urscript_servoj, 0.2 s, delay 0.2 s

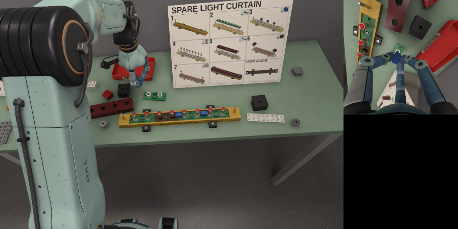R joints 5 25 91 1 56 0, 513 -49 108, 0 -1 -100, 100 -10 0, 9, tips 0 -24 146, 6 2 147, -6 2 147. Torso joints 253. Base. Camera -29 -196 722, 53 5 -85, -3 -100 -7
servoj([0.0912, 0.4393, 1.5802, 0.0106, 0.9695, -0.0002])
rq_move(239)
set_thumb([0.000, -0.024, 0.146])
set_index([0.006, 0.002, 0.147])
set_middle([-0.006, 0.002, 0.147])
set_torso([0.253])
set_base([0.000, 0.000, 0.0000])

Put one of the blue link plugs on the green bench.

servoj([0.0489, 0.5920, 1.4217, 0.0071, 0.9683, 0.0859])
rq_move(255)
set_thumb([0.000, -0.021, 0.145])
set_index([-0.002, -0.001, 0.144])
set_middle([0.001, -0.001, 0.143])
